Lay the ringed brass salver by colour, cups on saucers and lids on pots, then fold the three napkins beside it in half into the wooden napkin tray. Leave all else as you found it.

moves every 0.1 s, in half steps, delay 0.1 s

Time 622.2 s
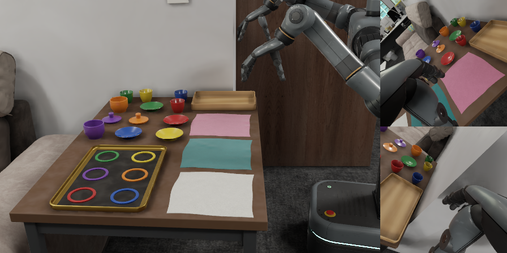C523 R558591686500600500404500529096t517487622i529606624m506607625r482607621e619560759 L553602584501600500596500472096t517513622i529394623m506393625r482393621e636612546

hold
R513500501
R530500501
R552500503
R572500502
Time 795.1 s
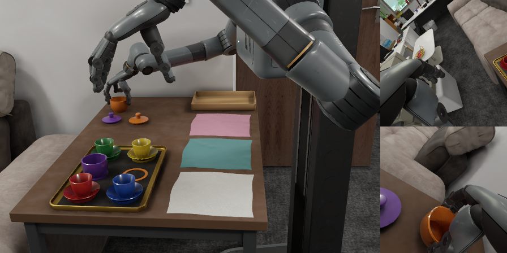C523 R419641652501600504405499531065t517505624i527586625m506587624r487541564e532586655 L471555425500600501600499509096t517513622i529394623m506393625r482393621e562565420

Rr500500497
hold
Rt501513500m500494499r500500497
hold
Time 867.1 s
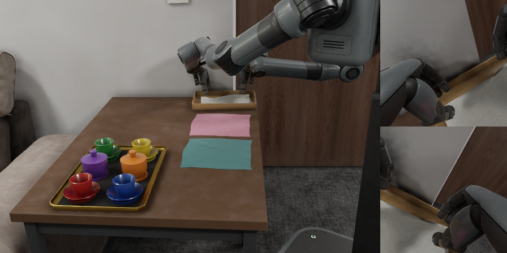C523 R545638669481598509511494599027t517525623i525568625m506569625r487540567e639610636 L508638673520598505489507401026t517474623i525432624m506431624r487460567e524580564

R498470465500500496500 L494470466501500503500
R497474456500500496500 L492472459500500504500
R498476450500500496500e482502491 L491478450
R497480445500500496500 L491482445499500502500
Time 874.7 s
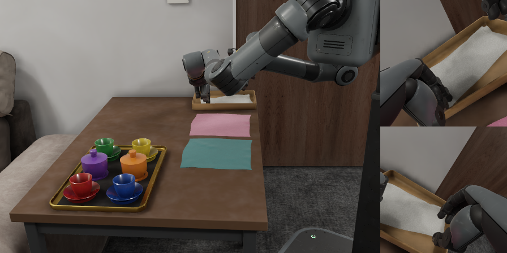C523 R544628648487599508511494599027t517525623i525568625m506568625r487540567e632611629 L507647650510599495489497401000t523457581i524453624m506456575r487460567e520588543

L498502512i500499500
L497502514
L498502512
L498500512i500498501
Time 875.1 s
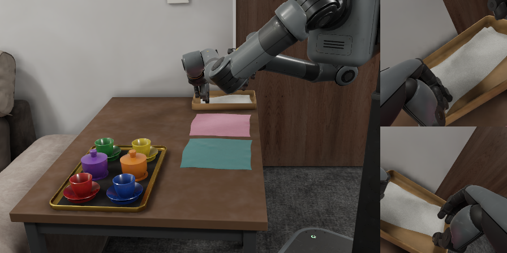C523 R544628648487599508511494599027t517525623i525568625m506568625r487540567e632611629 L507647653510599495489496401000t523457581i523453624m506456575r487460567e521587545

L497500514
L497502514
L497502514
L498502512
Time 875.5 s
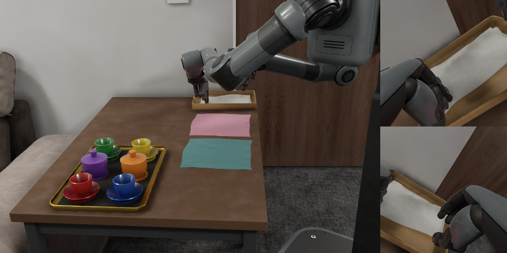C523 R544628648487599508511494599027t517525623i525568625m506568625r487540567e632611629 L506647655510599495489497401000t523457581i523453624m506456575r487460567e521586549

L498502512
L498502512
L497502507
L499502504
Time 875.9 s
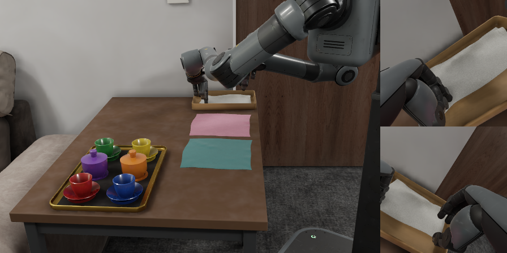C523 R544628648487599508511494599027t517525623i525568625m506568625r487540567e632611629 L506647658510599495489496401000t523456581i523453624m506456575r487460567e521585552

hold
Li500499500
hold
L500500500
L500496500i500498501
L499492497i500497501
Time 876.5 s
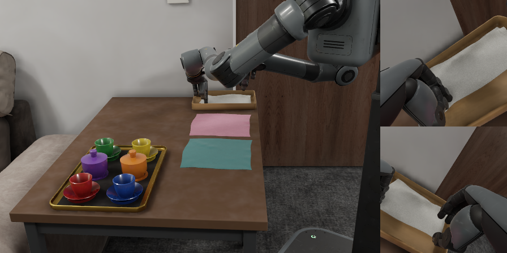C523 R544628648487599508511494599027t517525623i525568625m506568625r487540567e632611629 L506647658510599495489496401000t523457581i523453624m506456575r487460567e522585552

L493490495i500499500
L490494492i500501500
L488498491
L490504492
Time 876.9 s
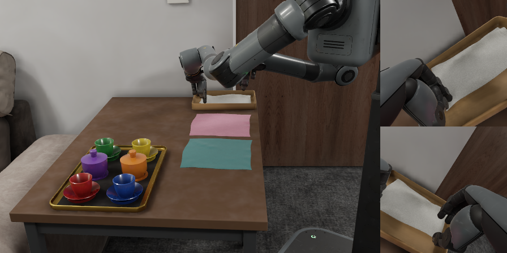C523 R544628648487599508511494599027t517525623i525568625m506568625r487540567e632611629 L504645657510599495489496401000t523456581i524453624m506456575r487460567e521585551

L495510496
L501510498
L503506499
hold
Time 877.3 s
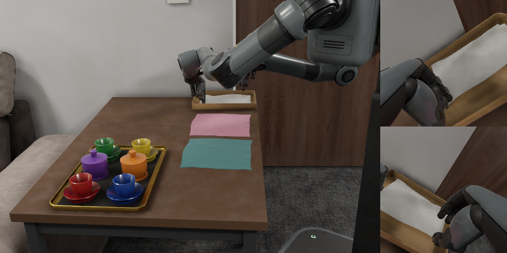C523 R544628648487599508511494599027t517525623i525568625m506568625r487540567e632611629 L503647656510599495489497401000t523456581i523453624m506456575r487460567e521585551

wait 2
L500502500
Li500501500
L499502504
L500502506i500499500
L501502509
